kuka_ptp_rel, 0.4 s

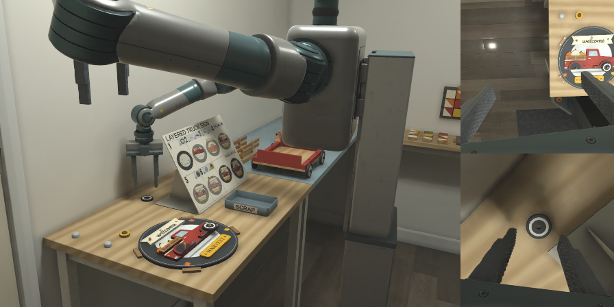R joints 77 22 -102 73 -97 70 -69, 683 -135 64, 0 1 -100, -84 -54 0, 62. L joints 111 60 -84 117 111 -106 61, 485 329 479, 0 0 -100, 0 -100 0, 128. Torso joints 828. Base. Camera -116 1121 636, 33 -90 -29, -93 -36 2

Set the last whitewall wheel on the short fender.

R: PTP_REL {A1 -0.22, A2 0.03, A3 -0.04, A4 -0.16, A5 -0.10, A6 -0.20, A7 -0.14}
L: PTP_REL {A1 0.02, A2 -0.05, A3 0.00, A4 0.00, A5 0.02, A6 -0.01, A7 0.05}
